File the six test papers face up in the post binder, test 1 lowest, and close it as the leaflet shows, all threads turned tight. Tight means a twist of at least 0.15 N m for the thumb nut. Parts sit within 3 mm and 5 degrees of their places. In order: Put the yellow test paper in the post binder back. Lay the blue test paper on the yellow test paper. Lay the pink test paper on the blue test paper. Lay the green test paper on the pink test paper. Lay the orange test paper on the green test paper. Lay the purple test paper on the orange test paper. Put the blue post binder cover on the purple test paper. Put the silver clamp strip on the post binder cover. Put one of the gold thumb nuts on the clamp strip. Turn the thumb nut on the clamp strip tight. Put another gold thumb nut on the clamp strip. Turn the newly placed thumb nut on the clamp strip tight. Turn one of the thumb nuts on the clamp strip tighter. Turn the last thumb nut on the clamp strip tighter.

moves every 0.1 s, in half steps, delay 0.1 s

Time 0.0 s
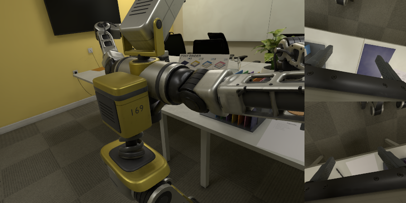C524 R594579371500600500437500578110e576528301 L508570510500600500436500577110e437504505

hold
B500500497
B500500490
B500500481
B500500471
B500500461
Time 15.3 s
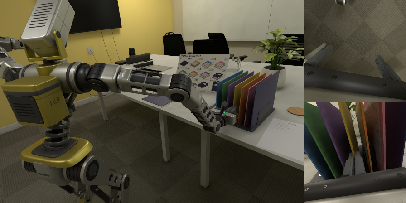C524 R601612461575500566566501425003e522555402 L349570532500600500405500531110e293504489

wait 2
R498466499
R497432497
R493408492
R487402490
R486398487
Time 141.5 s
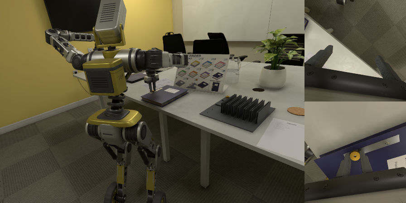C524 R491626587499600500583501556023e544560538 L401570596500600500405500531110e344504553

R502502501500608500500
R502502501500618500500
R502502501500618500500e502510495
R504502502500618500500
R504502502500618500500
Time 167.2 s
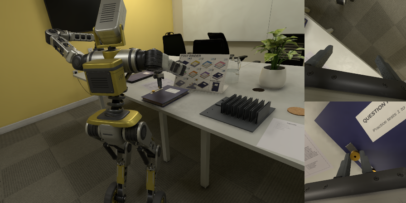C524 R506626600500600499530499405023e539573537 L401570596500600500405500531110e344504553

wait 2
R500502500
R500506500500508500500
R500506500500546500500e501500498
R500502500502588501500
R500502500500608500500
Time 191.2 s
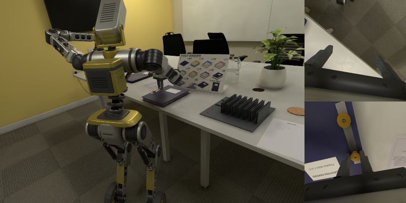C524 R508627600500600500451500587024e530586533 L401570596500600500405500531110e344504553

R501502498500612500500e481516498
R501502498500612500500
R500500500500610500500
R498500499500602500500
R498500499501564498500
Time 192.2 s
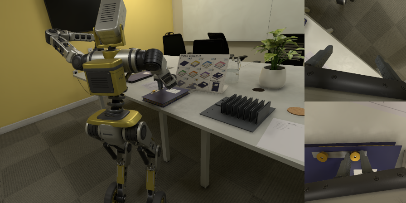C524 R508627599500600499558501582037e523591532 L401570596500600500405500531110e344504553

hold
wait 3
R498478499500492500506
R497458497500480500500
R494468495500462500500
R491490491500444500500e518490499
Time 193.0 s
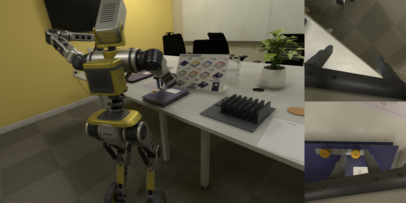C524 R507622599500600499549501587044e524589533 L401570596500600500405500531110e344504553

R486498487500428500500e537482497
R484500486500414500500e551470499
R485500485498408499500e552460501
R485500485498406499500e539466500
R483500484500404500500e525480498
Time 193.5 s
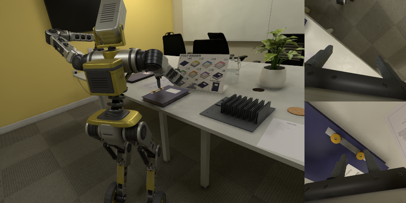C524 R504621595501600499475501597044e536581533 L401570596500600500405500531110e344504553

R483500484500404500500
R483500484498404499500
R483500484498404499500
R482500486497402501500
R484500486498404499500
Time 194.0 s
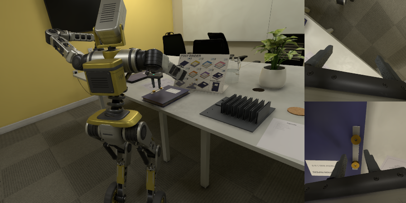C524 R499621591501600500407501538044e539578533 L401570596500600500405500531110e344504553

R485498485500406500500
R485500485500408500500
R484500486500416500500
R488500488498430499500e507484503
R491504491498446499500
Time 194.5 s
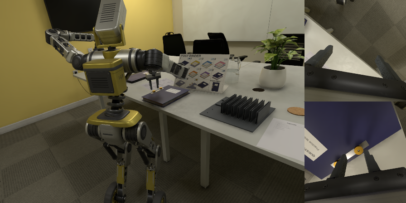C524 R495621587501600501411501455044e542575533 L401570596500600500405500531110e344504553

R492510494500460500500
R495524496500476500500
R499534497500490500500
R500526500
hold
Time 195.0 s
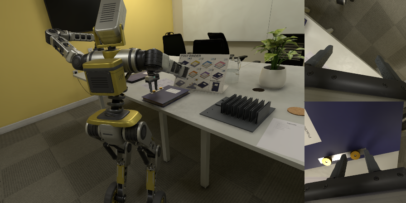C524 R493627586501600501425501433044e541576532 L401570596500600500405500531110e344504553

hold
hold
R499498502500500500460
R498498504500508500460
R498498504500546500460
R499498502502586501490
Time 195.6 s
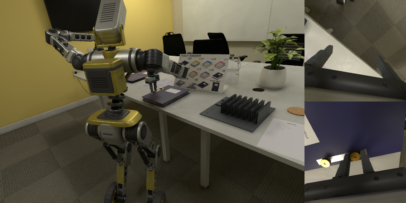C524 R493627586501600500421501439024e540577533 L401570596500600500405500531110e344504553

R500500500502604501490
R500500500502608501490
R498500499499608502500e488518497
R498500499499608502500
R497500501502608501500
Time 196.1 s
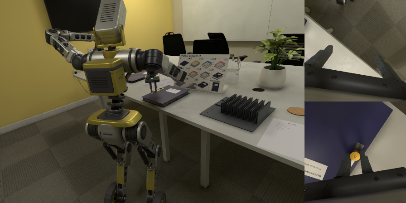C524 R493627586501600500405501532024e537583531 L401570596500600500405500531110e344504553

R497500501502608501500
R496500500501610503500e491510496
R496500500501610503500
R499500502502608501500e498502499
R497502501502602501500e499502502
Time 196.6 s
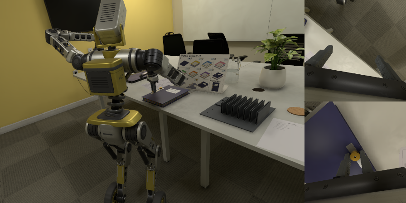C524 R493627586500600499479501598025e535587530 L401570596500600500405500531110e344504553

R499500502500564500500
hold
hold
hold
R499500502502500501514
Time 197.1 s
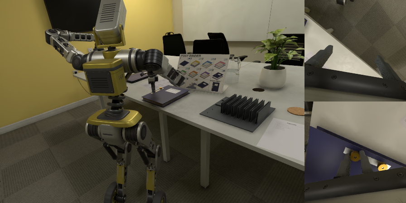C524 R493627586500600499516501599024e534587530 L401570596500600500405500531110e344504553

hold
hold
hold
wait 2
R503500499500450500500
R503498497499402497500
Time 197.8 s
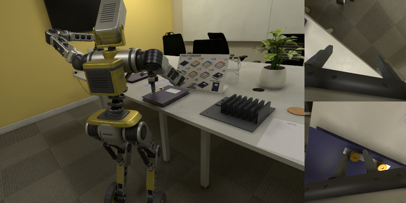C524 R493627586500600499501501600038e535586530 L401570596500600500405500531110e344504553

R503498499501384498500
R503500499500382500500
R500500500498382499500e518470508
R500502500498392499462
R500502500500434500500
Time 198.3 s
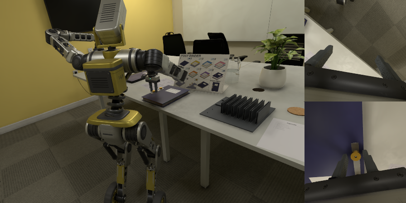C524 R494627586501600500412501548038e540579532 L401570596500600500405500531110e344504553

R500500500500476500500
hold
hold
hold
R502500501500508500500
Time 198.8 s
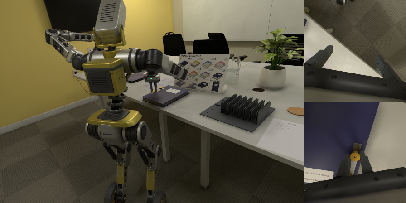C524 R493627586501600500407501538024e540579532 L401570596500600500405500531110e344504553

R502500501500542500500
R503500499500580500500
R501502498500596500500
R501502498500598500500e489518495
R500502500500598500500
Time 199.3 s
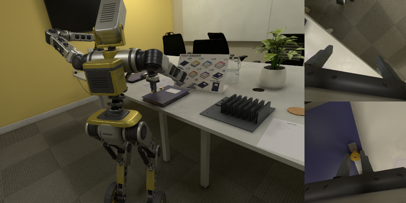C524 R493627586500600500452500588024e538583531 L401570596500600500405500531110e344504553

R502502501500592500500
R500502500500558500500
R498500499500520500500
hold
R500500500
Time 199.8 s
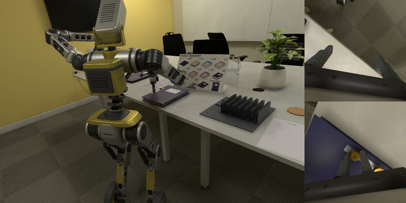C524 R494627586500600499494501600023e536586530 L401570596500600500405500531110e344504553

R500500500500500500514
hold
hold
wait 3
R500496500500450500500
R500494500500400500500
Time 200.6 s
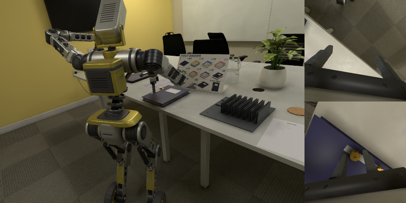C524 R494627586500600499489501599037e536585530 L401570596500600500405500531110e344504553

R500496500500384500500e520468509
R500498500500384500500
R502500501498384499500
R500500500498382499500
R500500500500382500500
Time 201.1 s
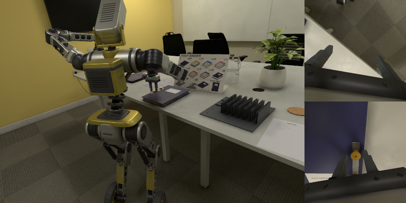C524 R494626586501600500406501535037e541578532 L401570596500600500405500531110e344504553

R500502500500382500500
R501502498498382499500
R500502500500384500500e512474508
R500502500500384500500
R500502500501390498462
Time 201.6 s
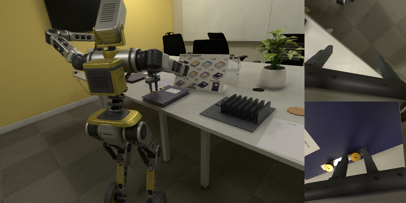C524 R494627586500600501427500431037e544572534 L401570596500600500405500531110e344505553

R500500500500432500500
R500500500500476500500
hold
R500500500500508500500
R500500500500546500500
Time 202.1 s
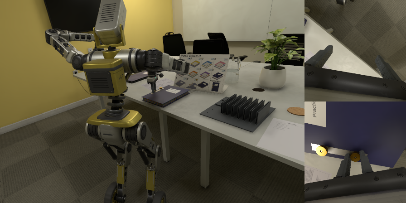C524 R494627586500600501461501408024e544571534 L401570596500600500405500531110e344504553

R500500500500586500500
R500500500500606500500
R502500501500610500500
R502500501500608500500e493514497
R501502503503610499500
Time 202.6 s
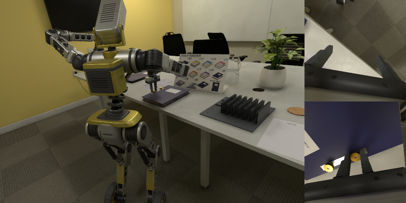C524 R493627586500600500405500467025e542575533 L401570596500600500405500531110e344504553

R502502501503610499500
R503502499500608500500
R502502501500610500500
R502502501500610500500e489518495
R503502499500608500500
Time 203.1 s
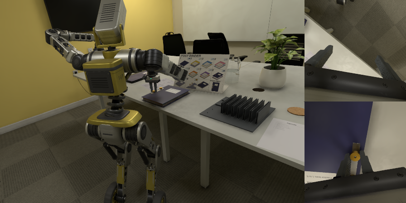C524 R494627586501600500424501565025e539581531 L401570596500600500405500531110e344504553

R501502498500600500500
R501500498500562500500
R501500498500524500500
hold
hold
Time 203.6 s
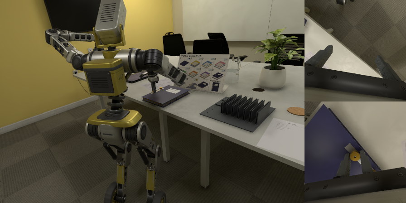C524 R494627586500600500473501596024e537584530 L401570596500600500405500531110e344504553

R500500500500500500514
hold
hold
R498500499
hold
hold
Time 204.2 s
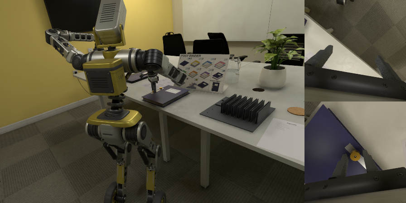C524 R494627586501600500473501596038e537584530 L401570596500600500405500531110e344504553

hold
R500500500500472500500
R500500500500450500462
R502498501500464500500
hold
hold
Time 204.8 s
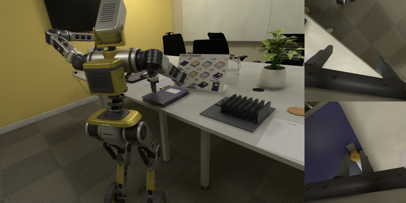C524 R494627586500600500450500587024e538583530 L401570596500600500405500531110e344504553

hold
R500500500500506500500
R500500500500510500500
R500500500500512500500
R500500500500512500500
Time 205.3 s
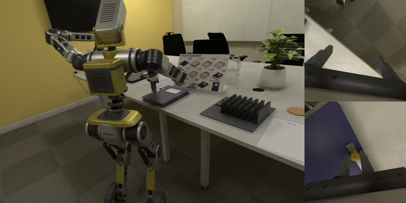C524 R494627586500600500455500589024e538583530 L401570596500600500405500531110e344504553

R500500500500510500500
hold
hold
R500500500500502500514
hold
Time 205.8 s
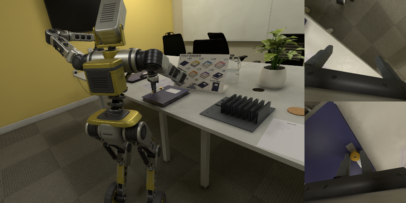C524 R494627586500600500458500591038e537584530 L401570596500600500405500531110e344504553

hold
hold
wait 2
R503476503500492500506
R509456509500484500500
R519468517500468500500
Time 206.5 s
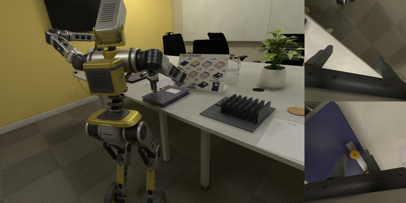C524 R495622587500600500453500588044e538581531 L401570596500600500405500531110e344504553

R528490526498452499500
R536498532498438499500e512468512
R538498537500432500500e515466511
R537498534500434500500
R533500530500440500500
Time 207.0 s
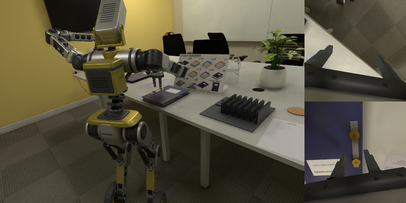C524 R504621595500600499413501550044e541574535 L401570596500600500405500531110e344505553

R526504525501454498500
R520512518501466498500
R510524511500480500500
R503534503500492500500
R500524500
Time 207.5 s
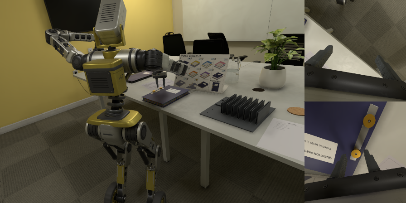C524 R508626599501600500403501524044e540573535 L401570596500600500405500531110e344504553

R500508500
hold
hold
R497500501500494500500
R497502501500488500460
R499502502500490500460
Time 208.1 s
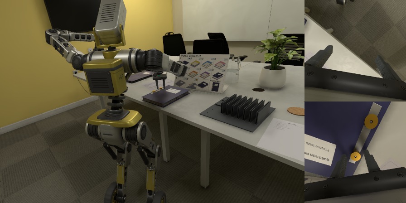C524 R508627600501600500402501520039e540573535 L401570596500600500405500531110e344504553

R500500500500496500461
hold
R500500500500508500500
R500500500500550500500
R500500500502594501500
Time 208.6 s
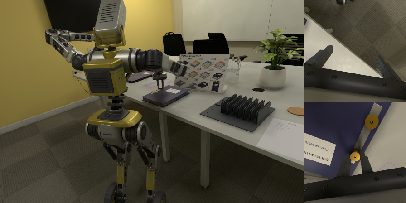C524 R508627600501600500406501533023e539574535 L401570596500600500405500531110e344504553

R500500500502614501500e493512497
R500500500502612501500
R499500502502580501500
R499500502500544500500
R499500502499518502500
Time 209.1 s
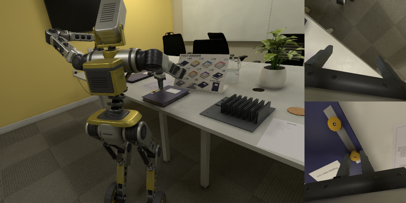C524 R508627600501600499459501591024e537577535 L401570596500600500405500531110e344504553

hold
hold
R499500502502500501514
hold
hold
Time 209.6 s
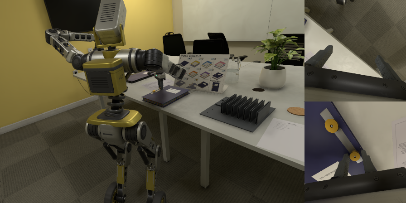C524 R508627600500600500461500592038e537577535 L401570596500600500405500531110e344504553

hold
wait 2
R501500498498480499500
R502500496499464497462
R501500498501476498500
R500500500500492500500
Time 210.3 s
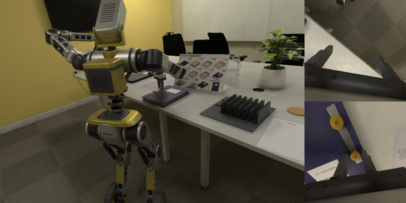C524 R508627600501600500446501584024e538577535 L401570596500600500405500531110e344504553

hold
hold
R500500500500504500500
R500500500500510500500
R500500500500514500500
R500500500500514500500
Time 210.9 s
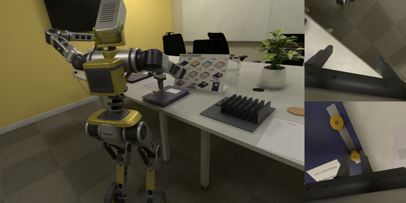C524 R508627599501600499450501586024e538577535 L401570596500600500405500531110e344504553

hold
hold
R500500500500502500514
hold
hold
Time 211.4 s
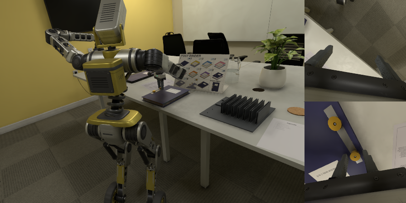C524 R508627599501600499453501588038e538577535 L401570596500600500405500531110e344504553

hold
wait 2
R502466495500500500540
R506432487500500500540
R514418473500500500522e536468492
R521418457e555456481
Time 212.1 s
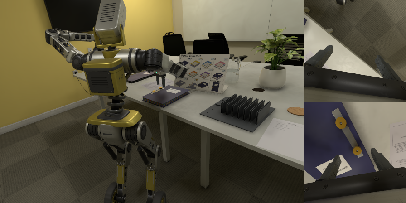C524 R510615596501600500453501588078e542573534 L401570596500600500405500531110e344504553

R527416449e564438474
R528418447e563428471
R523432453e552432473
R516450463e536444479
R508474482e518466488
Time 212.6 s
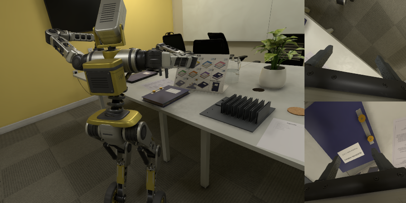C524 R516595584501600500453500588080e557556527 L401570596500600500405500531110e344504553

R502492495
hold
hold
hold
hold
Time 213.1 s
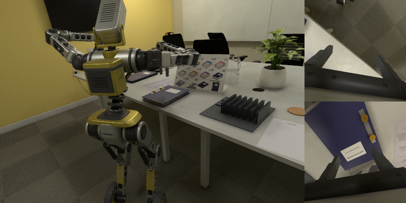C524 R516594583501600499453501588080e557555527 L401570596500600500405500531110e344504553

hold
hold
hold
hold
hold
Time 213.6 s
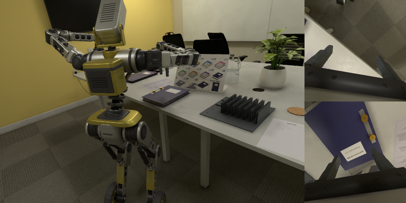C524 R516594583501600499453501588080e557555527 L401570596500600500405500531110e344504553

done
